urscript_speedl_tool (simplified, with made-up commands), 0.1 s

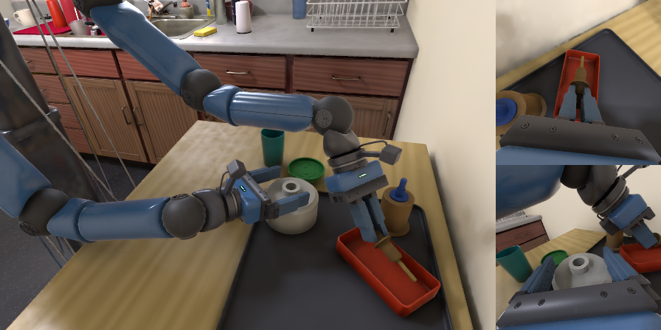R 58 413 474, 87 14 47, 48 0 -88, 90. L 201 439 363, 29 77 -58, -89 0 -45, 14. Base. Camera 512, -4 60 80, 100 6 0

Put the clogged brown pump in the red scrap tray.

right: speedl(in_tool([0.000, 0.000, 0.000, 0.00, 0.00, 0.00]), a=5)
right: rq_move(11)
left: speedl(in_tool([-0.054, 0.006, 0.061, 0.00, 0.00, 0.00]), a=5)
left: rq_move(236)
set_base([0.000, 0.000, 0.00])
